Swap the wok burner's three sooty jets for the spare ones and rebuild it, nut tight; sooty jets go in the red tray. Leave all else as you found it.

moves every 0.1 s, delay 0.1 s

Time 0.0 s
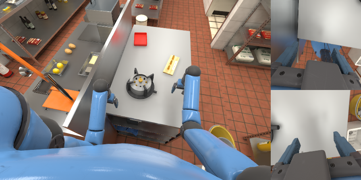C559 R582685359500600500598500480094e568638281 L460685335500600500598500480094e453650259

hold
R501500493500505500500 L501500498500495500500
R501500483500512500500 L502500496500488500500
R502501475500516500500 L502501495500484500500
R503501473500517500500 L502501494500482500500
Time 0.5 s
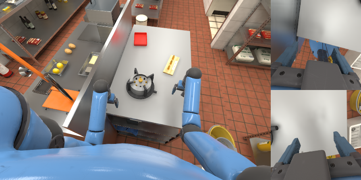C559 R583685352500600500594500465094e567641275 L460685334500600500600500495094e453650258

R502501473500518500500 L503500494500482500500
R502501473500518500500 L503500494500482500500
R502501474500518500500 L502501495500482500500
R502501474500518500500 L502501495500483500500
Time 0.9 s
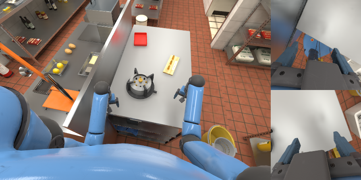C559 R584685341500600500581500441094e566645265 L461685332500600500597500523094e453650256

R502501474500518500500 L503501495500483500500
R503501473499518500500 L503501495500482500500
R503501473499518500500 L502501494500482500500
R502501474500518500500 L502501494500482500500
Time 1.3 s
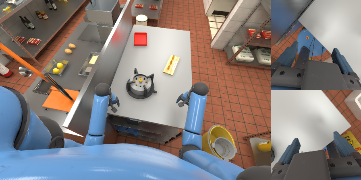C559 R585686329500600500561500421094e564648255 L462686329500600500587500549094e453650253

R502501474500518500500 L503501494500483500500
R502501473500518500500 L503500495500483500500
R502501474500518500500 L502500495500482500500
R502501474500518500500 L502501494500482500500
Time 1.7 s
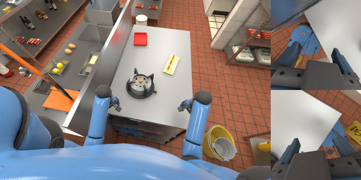C559 R586686317500600500536500407094e561650244 L464686327500600500571500571094e452649251

R502501473500518500500 L502501494500483500500
R503501473499518500500 L502501495500483500500
R503501474499517500500 L503501495500482500500
R502501474500517500500 L503501495500482500500
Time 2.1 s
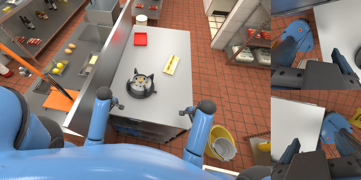C559 R588687306500600500509500400094e558650235 L465687325500600500549500587094e452649249

R502501473500518500500 L502501495500483500500
R502501473500518500500 L502501494500483499500
R502501475500517500500 L503500494500482499500
R502500477500516500500 L503500495500482500500
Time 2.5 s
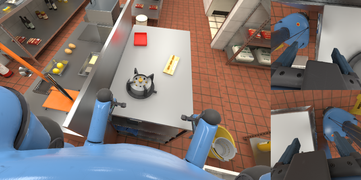C559 R588687294500600501482501402094e553649225 L466687322500600500524500597094e451649246

R501500484499511500500 L502501497500487500500
hold
L500500500
R500500500500500500500
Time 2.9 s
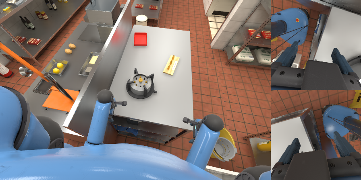C559 R589687290500600500472500404094e551648223 L466687321500600500512500599094e451649246

R500500500
hold
B500500496
B499502487
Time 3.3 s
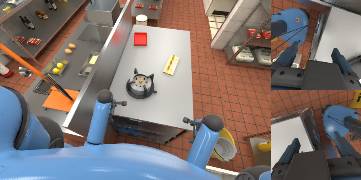C559 R589687290500600500472500404094e551648222 L466687321500600500512500599094e451649246

B498504474
B497505462
B496506451
B495507441
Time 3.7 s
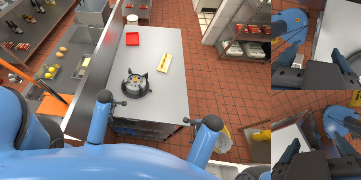C559 R589687290500600500472500404094e551648222 L466687321500600500512500599094e451649245

B495509434
B495509430
R500500500 B495510427
B495509426
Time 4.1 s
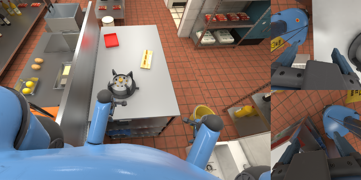C559 R589687290500600500472500404094e551648222 L466687321500600500512500599094e451649246

B495509428
B495509433
B496508440
B496506448
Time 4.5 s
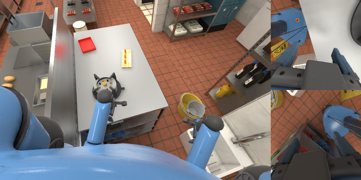C559 R589687290500600500472500404094e551648222 L466687321500600500512500599094e451649246

B497505459
B498504470
B499502483
B498501495
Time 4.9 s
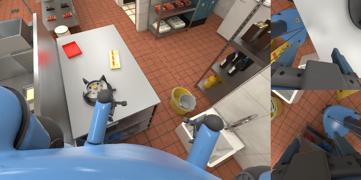C559 R589687290500600500472500404094e551648222 L466687321500600500512500599094e451649246

B494500501
B487500502
B479500502
B472501503
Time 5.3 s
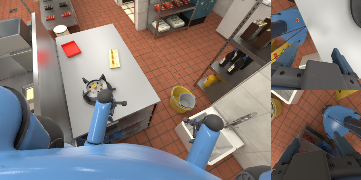C559 R589688289500600500472500404094e550648221 L466688320500600499512501599094e450649244

B465501503
B458501504
B452501505
B448501505
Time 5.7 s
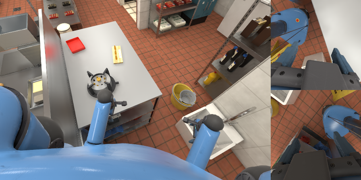C559 R589687290500600500472500404094e551648222 L466688321500600500512500599094e451649245

B443501505
B439501506
B435501507
B433501507
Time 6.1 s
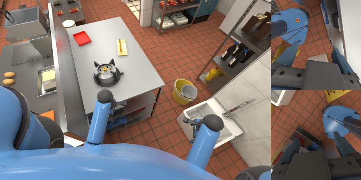C559 R589688290500600500472500404094e551648222 L466688321500600500512500599094e451649245

B431501507
B430501507
B430501507
B431501507
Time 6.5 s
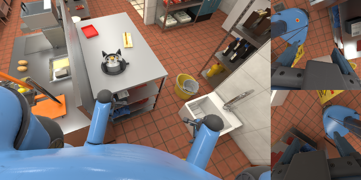C559 R589687290500600500472500404094e551648222 L466687321500600500512500599094e451649246

B433501506
B435501506
B438501506
B442501506
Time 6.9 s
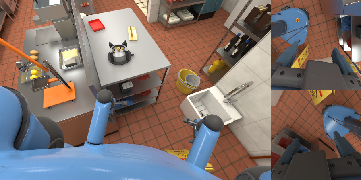C559 R589687290500600500472500404094e551648223 L466687321500600500512500599094e451649246

B447501505
B453501505
B459501504
B465501504
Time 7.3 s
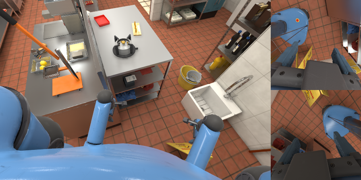C558 R589687290500600500472500404094e551648223 L466687322500600500512500599094e451649247

B471501503
B476499503
B482498503
B491498501
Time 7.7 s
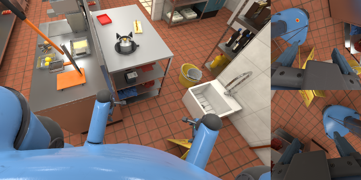C558 R585688294499600501472501404094e546649228 L462687325500600501512500599094e446650252

B499500501
B503502505
B503503511
B503502516
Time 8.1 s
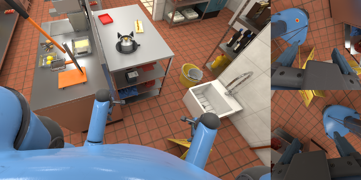C558 R585688293500600500472500404094e548649226 L462688324500600500512500599094e448650250

B502502521
B502501526
B502502531
B503502536
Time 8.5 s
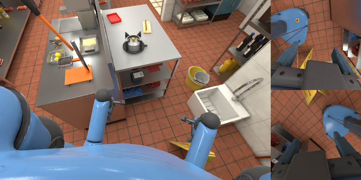C558 R584688294500600501472500404094e547649228 L462687325500600500512500599094e447650252

B503503540
B504503545
B505503549
B505503554
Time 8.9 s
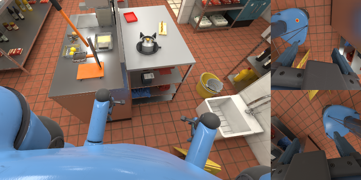C558 R585688293500600500472500404094e547649226 L462688325500600500512500599094e447650251

B504504557
B504505561
B505504565
B506504568
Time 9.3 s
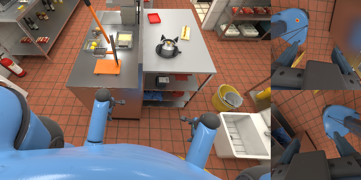C558 R585688293500600500472500404094e547649227 L462687325500600500512500599094e447650251

L499502502 B506505571
B506505573
B506505576
B506505578
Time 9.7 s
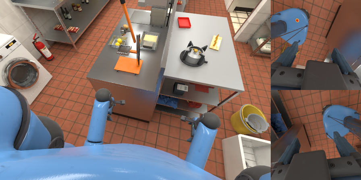C558 R585688293500600500472500404094e547649226 L462687325500600500512500599094e447650251

B506506580
B507506581
B507506583
B507505584
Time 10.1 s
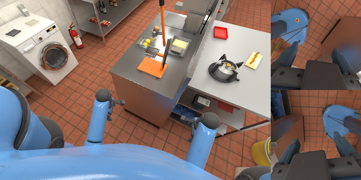C558 R585688293500600500472500404094e547649227 L462687325500600500512500599094e447650251

B506505584
B506506584
B506506584
B507505584
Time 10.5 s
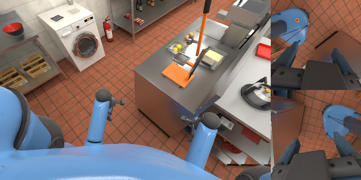C558 R585688293500600500472500404094e548649225 L463688324500600500512500599094e448649250

B506504583
B505504582
B504503581
B505503580
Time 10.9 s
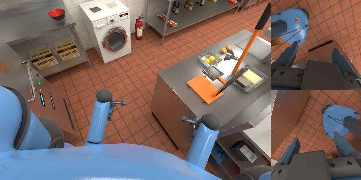C559 R587688291500600500472500404094e549648223 L464688322500600500512500599094e449649247

B506503577
B507504574
B507506573
B508506570
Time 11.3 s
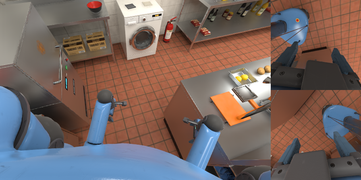C559 R589687290500600500472500404094e551648222 L467687321500600500512500599094e451649245

B508506567
B507506564
B506505560
B505504556
